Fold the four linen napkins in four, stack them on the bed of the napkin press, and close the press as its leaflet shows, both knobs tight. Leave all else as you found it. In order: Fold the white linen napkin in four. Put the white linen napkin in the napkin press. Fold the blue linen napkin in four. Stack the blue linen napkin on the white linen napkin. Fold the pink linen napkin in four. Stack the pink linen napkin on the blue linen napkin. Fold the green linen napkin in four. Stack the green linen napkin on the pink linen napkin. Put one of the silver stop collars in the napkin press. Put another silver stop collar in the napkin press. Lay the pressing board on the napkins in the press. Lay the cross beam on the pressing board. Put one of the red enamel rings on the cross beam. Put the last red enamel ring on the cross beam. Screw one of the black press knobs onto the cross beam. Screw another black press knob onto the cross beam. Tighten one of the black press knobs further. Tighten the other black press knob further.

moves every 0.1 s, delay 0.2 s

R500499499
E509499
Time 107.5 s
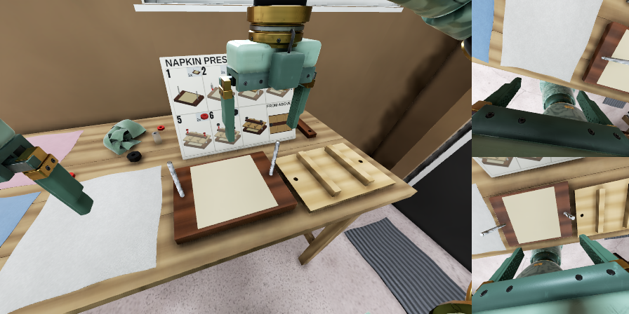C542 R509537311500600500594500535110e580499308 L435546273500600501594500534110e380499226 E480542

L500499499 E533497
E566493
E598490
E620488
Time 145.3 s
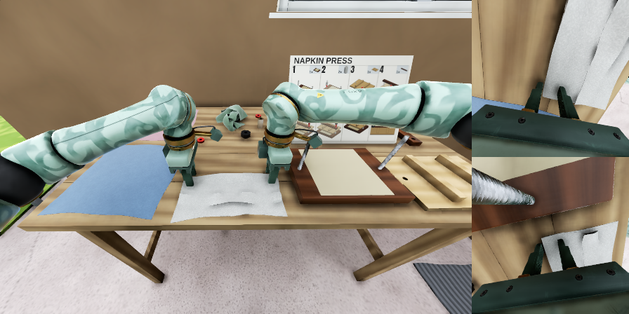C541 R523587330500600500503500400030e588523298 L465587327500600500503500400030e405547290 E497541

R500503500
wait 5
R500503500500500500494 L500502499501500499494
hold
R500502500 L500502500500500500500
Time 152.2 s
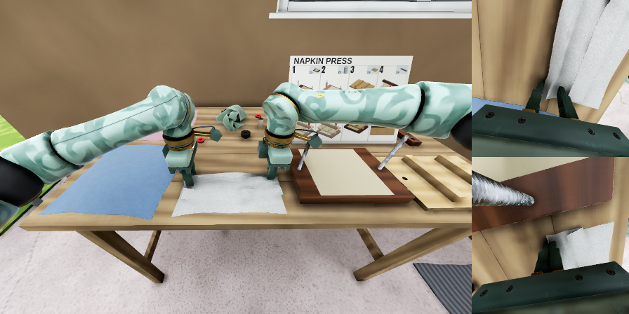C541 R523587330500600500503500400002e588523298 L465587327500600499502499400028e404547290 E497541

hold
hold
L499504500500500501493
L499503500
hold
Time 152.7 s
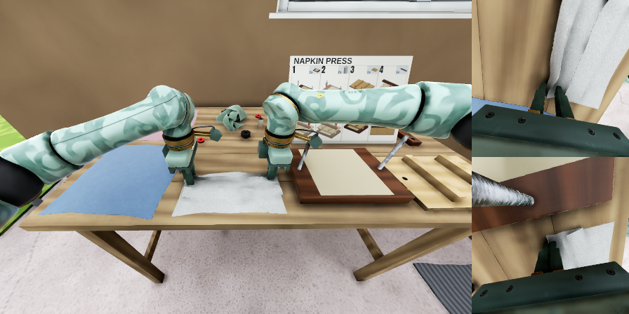C541 R523587330500600500503500400002e588523298 L465587327501600499502499400012e404547290 E497541

hold
L499503500501500500494
L499504500501500500494
hold
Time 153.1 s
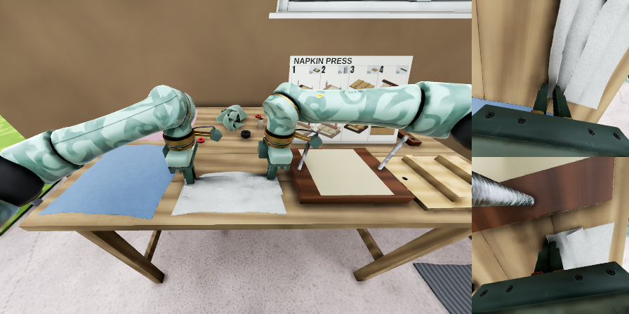C541 R523587330500600500503500400002e588523298 L465587327500600500502500400004e404547290 E497541

L500503499
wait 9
L499504499
hold
hold
L500503499
hold
hold
hold
hold
hold
hold
hold
hold
L499504499
hold
hold
L500503500
hold
hold
L499504499
hold
L499503499
hold
hold
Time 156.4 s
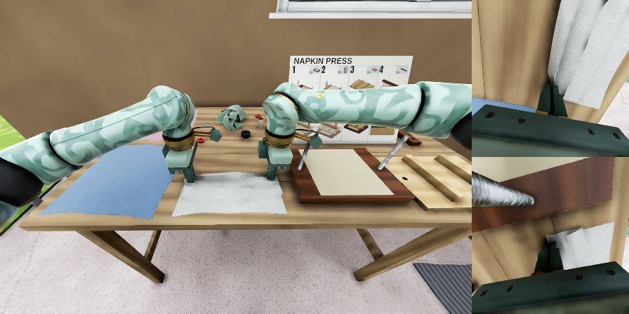C541 R523587330500600500503500400002e588523298 L465587327500600500502500400004e404547290 E497541

hold
hold
hold
hold
hold
L500504499
hold
hold
L499503500
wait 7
R500497499 L500498499
R500490498 L500492498
R501482497 L500483497500500500495
R500476496 L500476496
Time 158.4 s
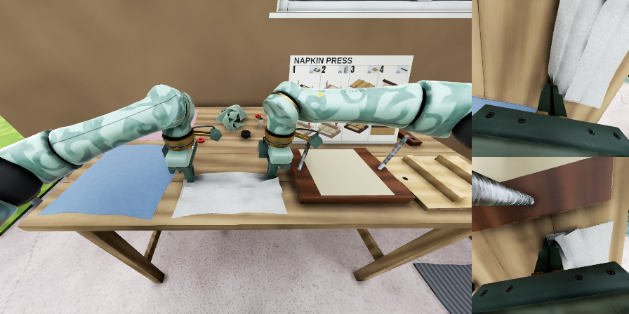C541 R523585329500600500503500400002e588522297 L465586327500600500502500400003e404545290 E497541

R500474497 L501474497
R500474497 L501474498
R500474497 L500474497
R500474497 L500474497
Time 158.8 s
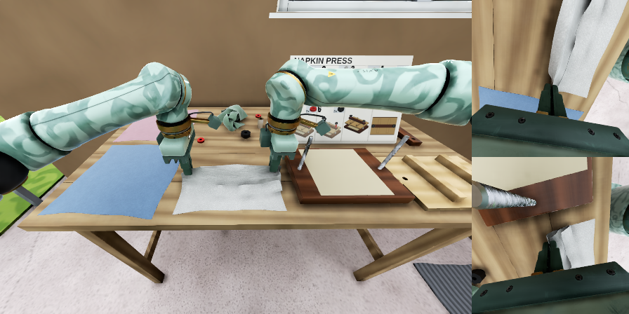C541 R523575328500600500503500400002e588516296 L466575326500600500502500400002e404536290 E497541

R500474497 L500475497
R500475497 L501475498
R500475497 L501474498
R500474497 L501474498e504484499
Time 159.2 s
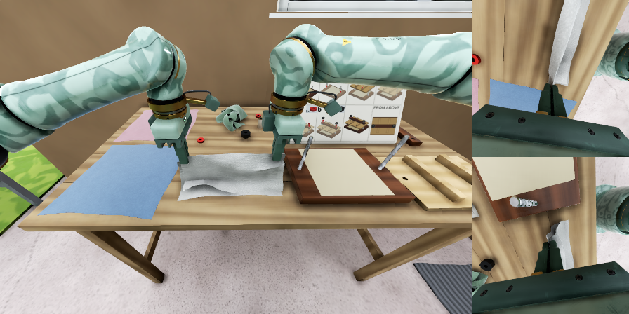C541 R523563327500600500503500400002e588510294 L466564325500600500502500400002e405527290 E497541

R500474497 L500474498
R500475498 L500475498
R500480498 L500479498
R500486498 L500486499
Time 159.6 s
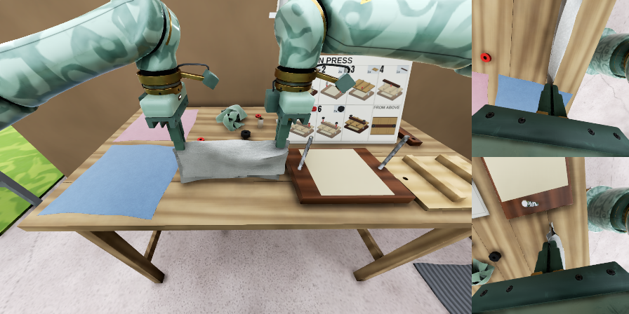C541 R523552326500600500503500400002e586504291 L466552324500600500502500400002e406519289 E497541

R500492499 L500493500
R500498499
hold
hold
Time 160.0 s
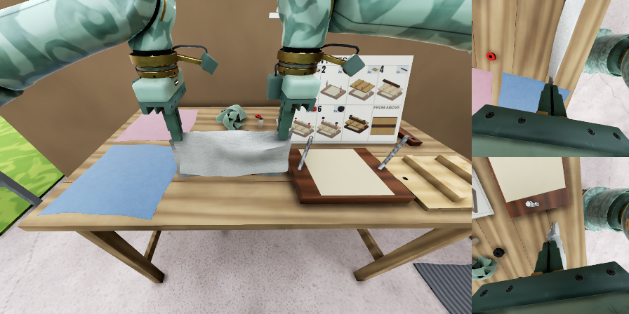C541 R523548326500600500503500400002e586501290 L466548324500600500502500400002e407516288 E497541

hold
hold
hold
R501500500 L500500499
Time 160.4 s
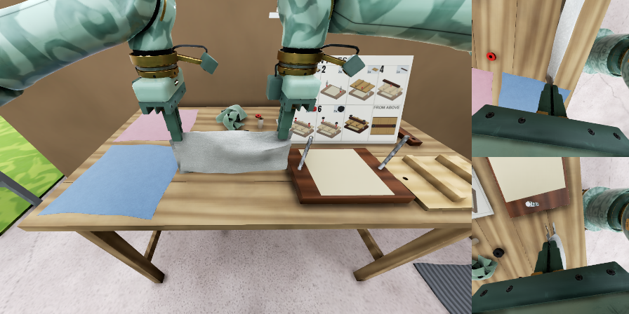C541 R523548326500600500503500400002e586502290 L466548324500600500502500400002e407516288 E497541

hold
hold
hold
hold
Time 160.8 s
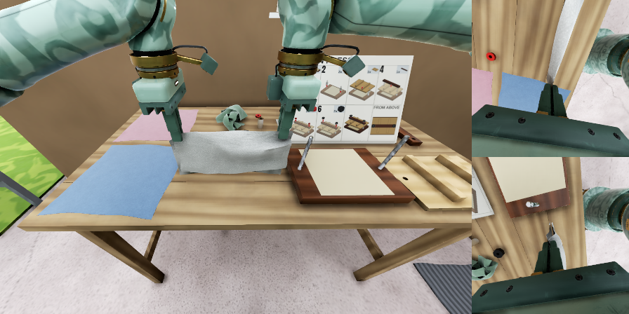C541 R523548326500600500503500400002e586502290 L466549324500600500502500400002e407516288 E497541

hold
hold
hold
R500500509 L499500510
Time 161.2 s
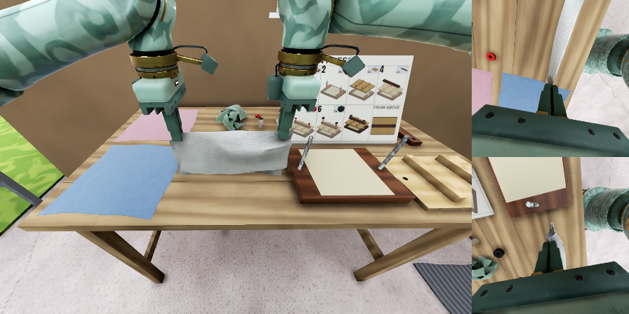C541 R523548326500600500503500400002e586502290 L466549324500600500502500400002e407516288 E497541

R499500520501500500500 L499500521
R499501531502500500500 L499501531501499500500
R499500536502500500500 L499500537503499500500
R499500534502500500500 L499501535
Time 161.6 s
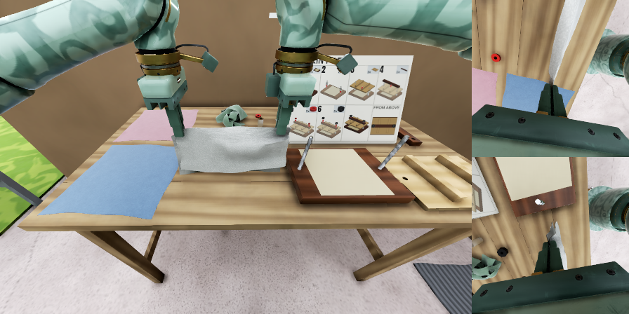C541 R523549334500600501503501400002e582502292 L466549332500600500502500400002e411517290 E497541

R499501531503500500500 L499502531503500500500
R500502526503500500500 L500501527504500501500
R500502522503500500500 L500502523
R500502518 L500503518503500500500e513509505
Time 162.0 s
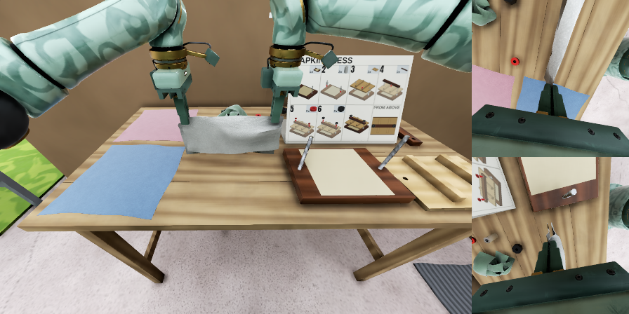C541 R522549347500600503503503400002e575503295 L465550345500600502503502400002e418519293 E497541

R499504514502500500500 L499503514e510509504
R499504511503500500500 L499503511502500500500
R500504508 L500503508503500501500
R501504505502500500500 L500504505
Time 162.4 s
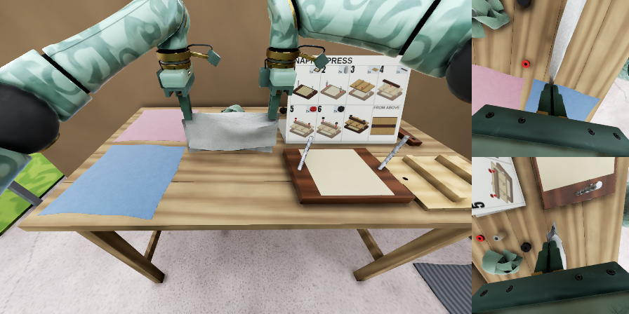C541 R522551355500600506503506400002e569506297 L465551354500600505503505400002e425523296 E497541

R500505502503500500500 L500505503503499500500
R500507496504500500500 L500507497505499500500
R500510490506501500500 L500509490506500500500
R500512484507500500500 L500512484507501500500
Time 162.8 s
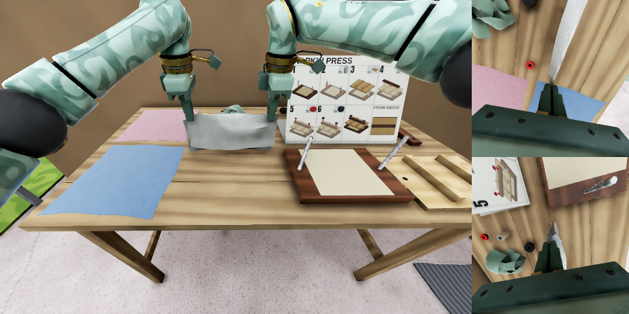C541 R522554357500600510503510400002e570507297 L465554355499600510503510401002e425525296 E497541

R501514480507500500500 L501515480507500500500
R501515480508500501500 L500515480507500500500
R501514482508500501500 L500514482508500500500
R501513483508500500500 L501514482508500500500
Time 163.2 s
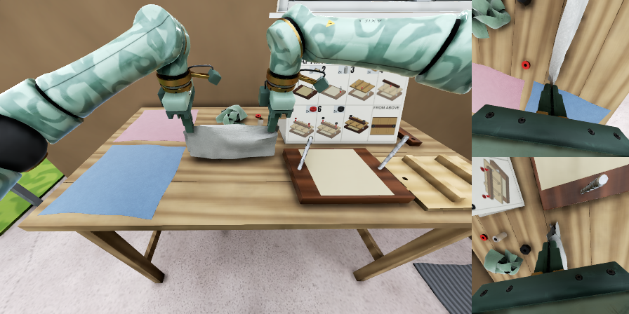C541 R522561349499597522502522403002e583509295 L465560348499597522503522403002e412532293 E497541

R500513483509500500500 L500513482508500500500
R500514482509500500500 L500513482508500500500
R501513483508500500500 L500513483508500500500
R501513483508500500500 L500513483509500501500
